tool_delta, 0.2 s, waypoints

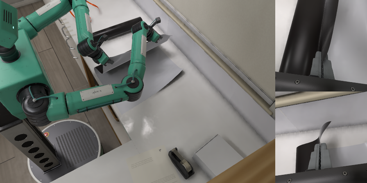R 127 955 1079, 59 66 46, 57 6 -82, 2. L -159 961 884, 46 83 32, 57 0 -82, 2. Camera 1134, -1 82 58, 100 1 0

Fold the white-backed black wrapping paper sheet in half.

R500500500500500500499 L500500500500500500498
